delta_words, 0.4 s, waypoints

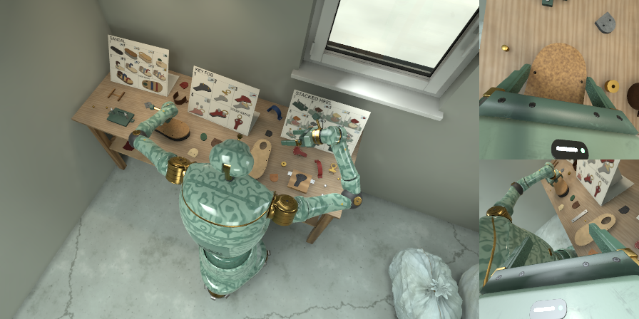R 218 1185 763, -80 52 30, 55 41 73, 110. L -503 1547 1120, -51 83 24, 46 2 89, 105. Base. Camera 1589, -1 88 48, 100 1 0

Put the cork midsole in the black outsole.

L down 13 tipaway 0 close 10 B500500500
